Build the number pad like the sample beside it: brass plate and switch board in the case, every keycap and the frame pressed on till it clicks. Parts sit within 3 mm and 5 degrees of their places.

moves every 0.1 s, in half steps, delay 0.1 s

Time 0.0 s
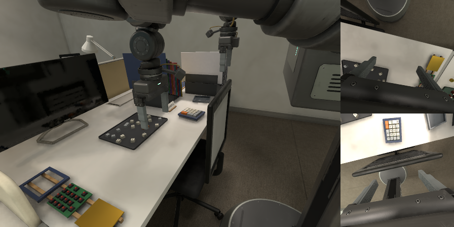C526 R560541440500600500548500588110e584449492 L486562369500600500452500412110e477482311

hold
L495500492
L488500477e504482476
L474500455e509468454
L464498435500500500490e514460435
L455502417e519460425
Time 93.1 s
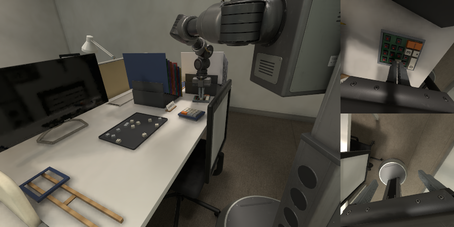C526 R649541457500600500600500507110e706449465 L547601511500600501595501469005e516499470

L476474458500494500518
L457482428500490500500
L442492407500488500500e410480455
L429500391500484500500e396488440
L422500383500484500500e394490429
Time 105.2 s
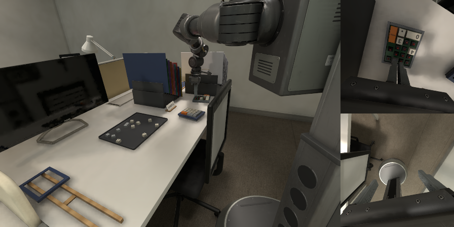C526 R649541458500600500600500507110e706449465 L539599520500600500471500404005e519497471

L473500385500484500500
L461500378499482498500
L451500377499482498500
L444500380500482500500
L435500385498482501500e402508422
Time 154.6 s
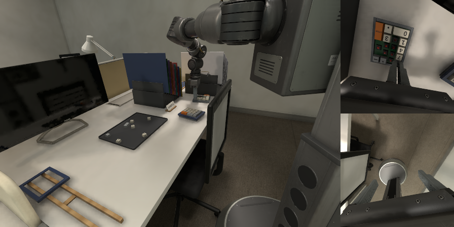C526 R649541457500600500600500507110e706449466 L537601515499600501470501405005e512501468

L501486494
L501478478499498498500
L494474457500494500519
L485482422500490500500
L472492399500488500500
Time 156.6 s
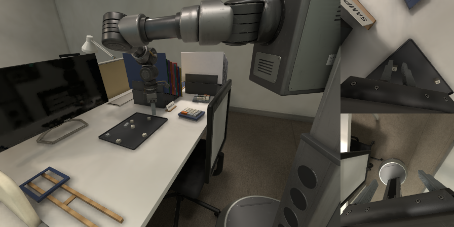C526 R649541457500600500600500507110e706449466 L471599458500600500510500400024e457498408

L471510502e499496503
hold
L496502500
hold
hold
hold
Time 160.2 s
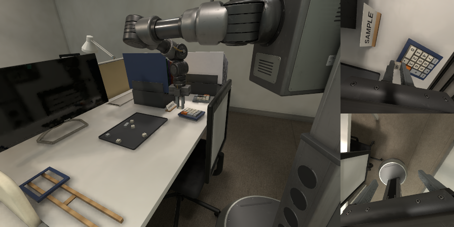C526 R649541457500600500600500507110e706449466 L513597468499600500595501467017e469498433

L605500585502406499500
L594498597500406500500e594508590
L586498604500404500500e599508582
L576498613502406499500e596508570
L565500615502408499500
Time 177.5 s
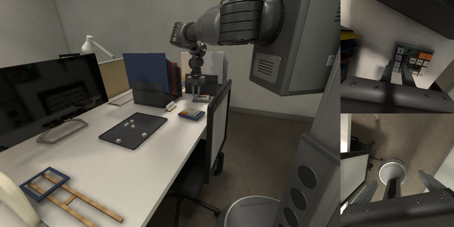C526 R649541457500600500600500507110e706449466 L539600519500600500595500469023e515505469

hold
L499500498500500500485
hold
hold
hold
hold
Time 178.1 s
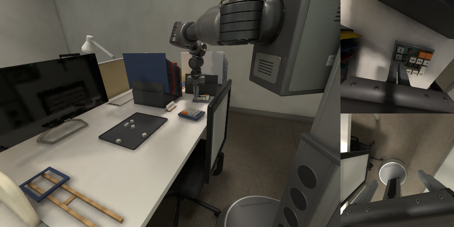C526 R649541457500600500600500507110e706449466 L539600519500600500595500469005e515505469

hold
L500502500
L500512500
L500522500
L500528500
L500530500
L500532500
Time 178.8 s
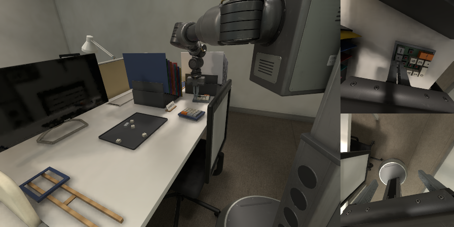C526 R649540457500600500600500507110e706449466 L539601519500600501595500469005e515506469

hold
hold
L500508500
L500488496
L499478479497498499500
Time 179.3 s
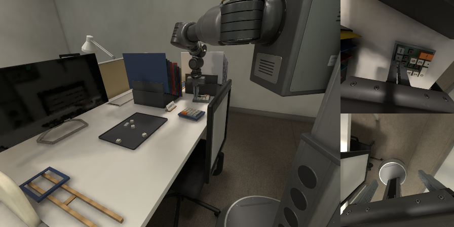C526 R649541457500600500600500507110e706449466 L539601519500600501595500469005e516506469

L499474456500494500519
L495482421500490500500
L489492396500488500500e418490459
L483500379500486500500
L476500371499484498500
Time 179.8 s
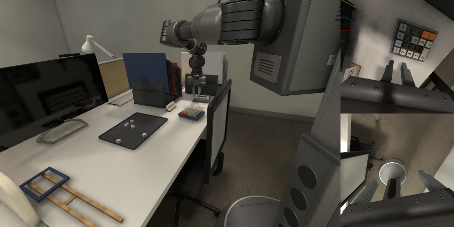C526 R649540457500600500600500507110e706449466 L538597503499600500597501476024e503503464

L468502366499484498500
L459500367499484498500
L448500372500484500500
L437500377498484501500
L426502386497484499500e421494408
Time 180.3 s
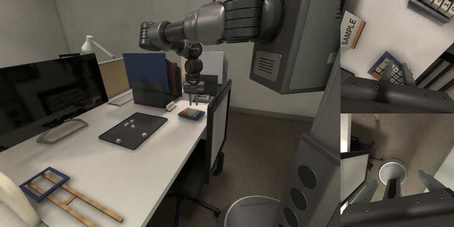C526 R649541457500600500600500507110e706449466 L528597472500600501599500489024e481504447

L417502394497484499500
L405500401500484500500
L395498412500484500500
L385502426498484501500
L379502439497484499500
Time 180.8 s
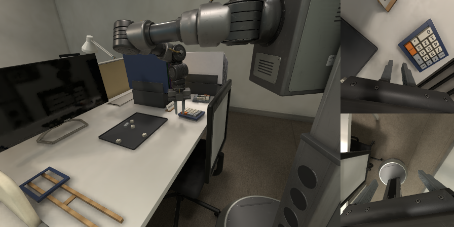C526 R649541457500600500600500507110e706449465 L505597447500600501600500503024e461503419

L373500452498484501500
L371500463500484500500
L368500474500484500500
L368500481500484500500
L373502490501486502500
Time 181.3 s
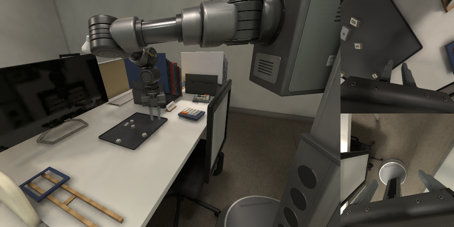C526 R649541457500600500600500507110e706449466 L474597438501600500599499516024e453501389

L385506497501486502500
L403512499499488503500
L424516503498492501500
L451514505500494500500
L472512504
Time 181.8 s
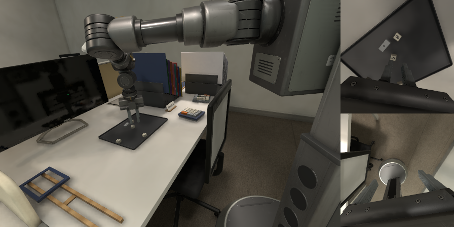C526 R649541457500600500600500507110e706449466 L449600437500600500597500526024e453501384

L488506500
hold
hold
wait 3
L501508502501502502500
L501516502500504500500
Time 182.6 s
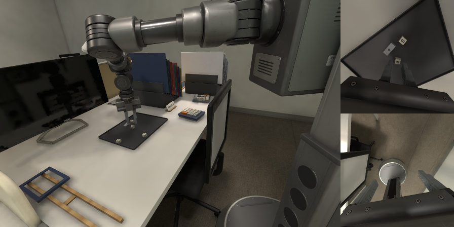C526 R649541457500600500600500507110e706449466 L447601437500600500596500527024e453501385

L501526502
L500528500
L500522500
L501512502
hold
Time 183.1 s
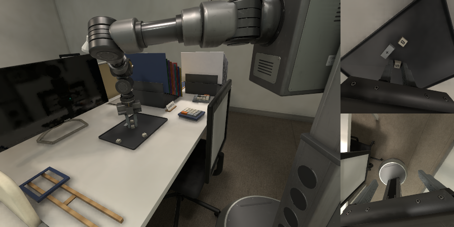C526 R649541457500600500600500507110e706449466 L447606438500600500597500525024e453503387

hold
L500500500
L500500500501500502491
hold
hold
hold
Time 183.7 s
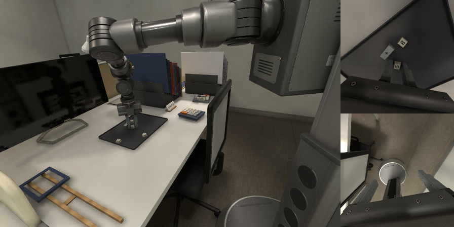C526 R649541457500600500600500507110e706449466 L447607438500600500597500525019e453503387

hold
hold
L500482500500500500497
L504464500
L523452502500502500500
L547456504499506498500
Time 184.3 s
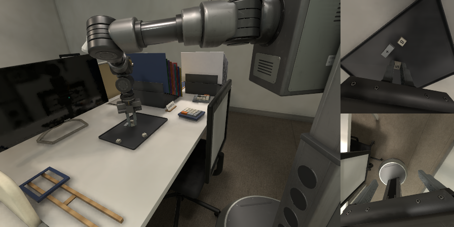C526 R649541457500600500600500507110e706449466 L447603438500600501597500525018e453502386

L580468511499510498500
L605484517498512501500
Re500500500 L627494526500516500500e503498550
L635500531500516500500
L635498543500516500500
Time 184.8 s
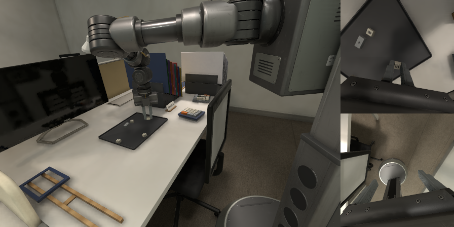C526 R649541457500600500600500507110e706449466 L470597442500600500599500515018e453501388

L637502549499516498500
L631500559499518498500
L628500566499518498500
L622500575500518500500e558502638
L617500582500516500500
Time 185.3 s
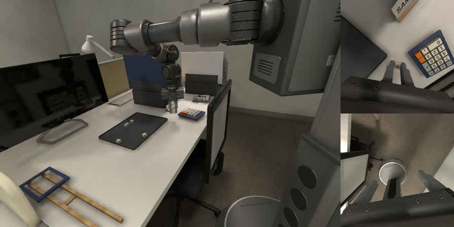C526 R649541457500600500600500507110e706449466 L503597455500600500600500501018e460503416

L609498592500516500500
L606498601499518498500
L596500608500518500500
L589500612502516499500
L581500619502516499500
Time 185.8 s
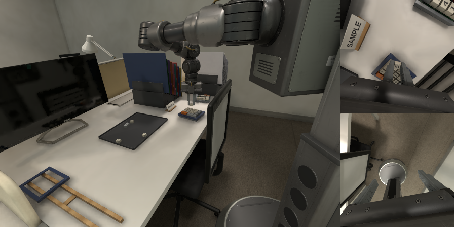C526 R649541457500600500600500507110e706449465 L528597479499600500599501487018e480504447

L574500621502516499500e603494577
L564500621500516500500
L552502614500516500500
L539506596502514499500
L527508573503510501500
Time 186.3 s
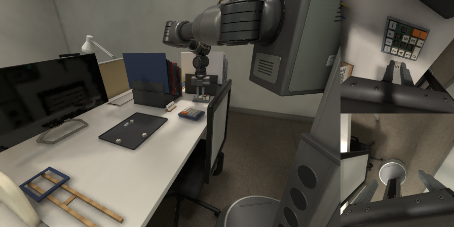C526 R649541457500600500600500507110e706449466 L545598507500600499596500474018e506503465

L515506550503506501500
L506504529
L501502513
L500502504
hold
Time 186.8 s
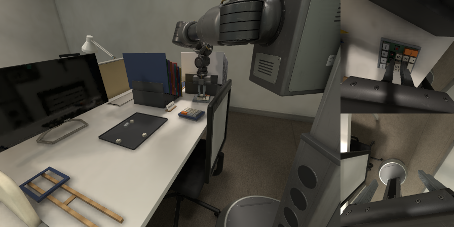C526 R649541457500600500600500507110e706449466 L548599516500600500595500470018e518505470

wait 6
L499504498
L499508498
L499510498
L500512500
L500510500
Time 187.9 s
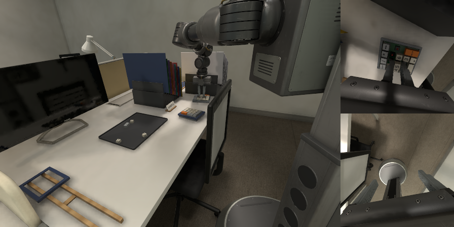C526 R649541457500600500600500507110e706449466 L548600516500600500595500470018e518506470

L502508499
L500504500
hold
hold
hold
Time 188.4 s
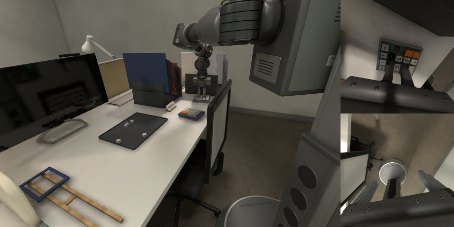C526 R649541457500600500600500507110e706449465 L548602516500600500595500470018e518507470

hold
hold
hold
L500500500500500500505
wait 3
L500494500
L500484500
L500482500
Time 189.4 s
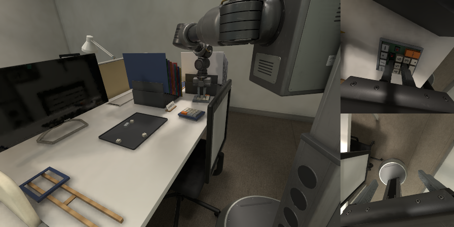C526 R649541457500600500600500507110e706449465 L548602516500600500595500470023e518507470

hold
hold
hold
L500500500500500500485
hold
hold
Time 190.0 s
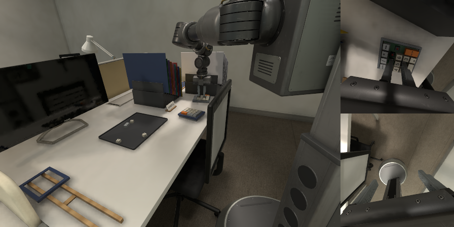C526 R649541457500600500600500507110e706449465 L548600516500600500595500470023e518505470

hold
L500502500
L500512500
L502524499
L502526499
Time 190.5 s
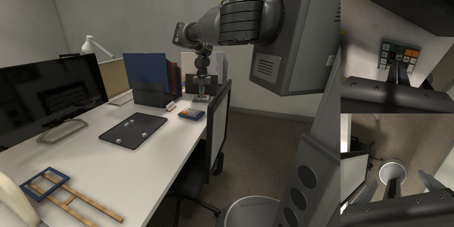C526 R649541457500600500600500507110e706449465 L548601516500600500595500470005e518506470

L500530500
L500532500
hold
hold
L499508498
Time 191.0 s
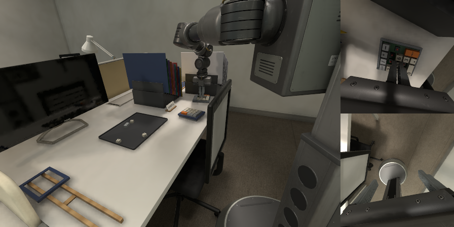C526 R649541457500600500600500507110e706449466 L548601516500600501595501470005e519507470

L498488497
L488478481
L475474464500500500519
L454482437
L437492419
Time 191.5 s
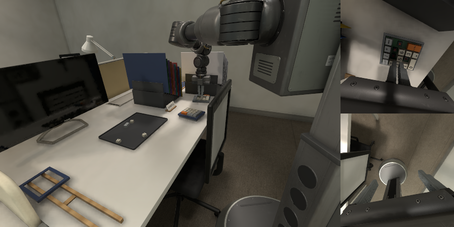C526 R649541458500600500600500507110e706449465 L545598512500600500595501470014e513504468

L423500407
L419500400499498498500
L414500396e396488424
L413498394e399492414
L412500397e409496411
